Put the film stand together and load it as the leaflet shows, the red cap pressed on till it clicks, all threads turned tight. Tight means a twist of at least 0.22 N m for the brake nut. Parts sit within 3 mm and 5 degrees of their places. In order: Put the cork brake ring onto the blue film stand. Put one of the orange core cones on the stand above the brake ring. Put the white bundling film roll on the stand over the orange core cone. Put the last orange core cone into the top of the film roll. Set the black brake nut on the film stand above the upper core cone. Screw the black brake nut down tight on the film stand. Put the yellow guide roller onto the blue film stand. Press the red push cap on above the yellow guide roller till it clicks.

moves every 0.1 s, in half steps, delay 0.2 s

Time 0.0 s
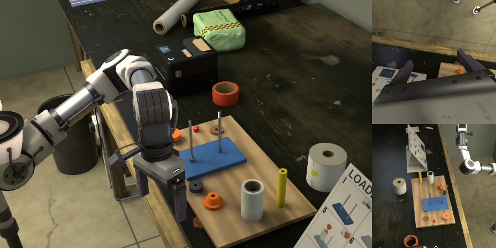C535 R472683434499599489433507574110e448650523

hold
R502500506500496500500
R503498515501492502500
R508494533499482503500
R512492554498472504460
R516492575496460505460
R520492592494450506464
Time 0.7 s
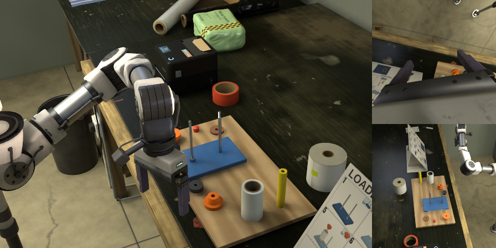C535 R473682437499599489428506569110e446650526

R524492602494444506500
R526494605494444506500
R527494607493444504500
R526496608492442503500
R525498606492442503500
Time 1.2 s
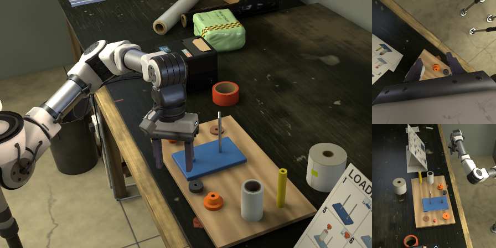C535 R480680464500599483403504526060e432652542

R526500605492444503500
R527502607494444502500
R529504608493442500500
R526506608492442498500
R527508607492444498500
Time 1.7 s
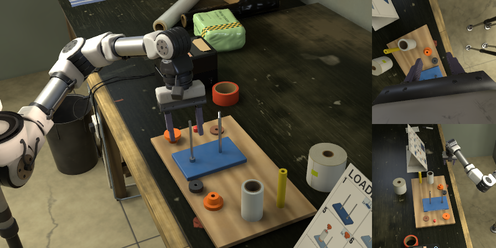C535 R487680492508597478404502473060e414655553

R527510607493444497500e449502517
R527514607495444496500
R527516609495444496500
R529520608496444493500
R527524607497444492500
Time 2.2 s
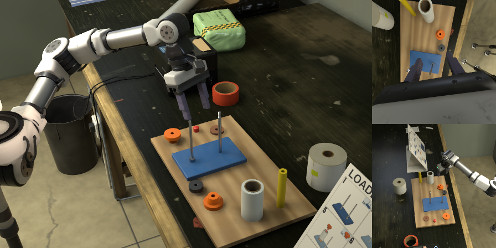C535 R494682521522595479431500428060e401656559

R527528607497444492500
R526532605497444492500
R525540603499446491500
R524546602502448492500
R524552597502450492500
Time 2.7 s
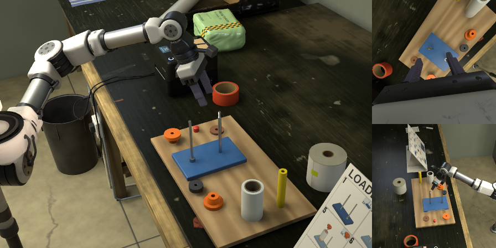C535 R501689546535593489471499404060e394659561

R522562591500454493500
R520570585501456494500
R517580573503462493500
R514588560503468493500
R509590547502476496500
